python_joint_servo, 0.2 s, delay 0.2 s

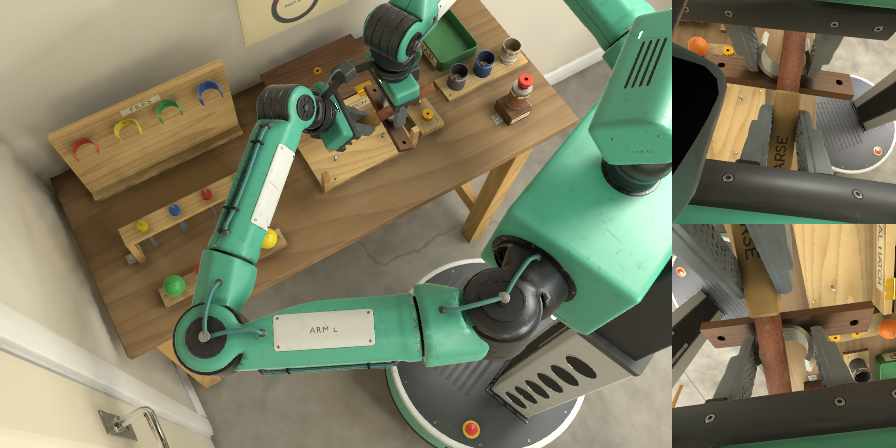R joints 100 18 -88 110 -75 94 -153, 441 9 273, -7 -5 -100, 91 -41 -4, 47. L joints 83 47 -77 116 121 -68 127, 461 68 275, -27 -64 -72, -90 43 -5, 21. Torso joints 660. Base. Camera 101 572 1261, 25 -30 -92, -76 -65 0
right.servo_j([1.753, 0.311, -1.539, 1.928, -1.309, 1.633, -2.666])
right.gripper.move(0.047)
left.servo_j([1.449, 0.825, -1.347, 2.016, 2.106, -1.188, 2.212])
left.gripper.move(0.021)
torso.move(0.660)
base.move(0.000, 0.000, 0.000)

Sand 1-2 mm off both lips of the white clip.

right.servo_j([1.753, 0.314, -1.542, 1.923, -1.319, 1.633, -2.672])
right.gripper.move(0.041)
left.servo_j([1.414, 0.874, -1.346, 1.953, 2.162, -1.256, 2.053])
left.gripper.move(0.000)
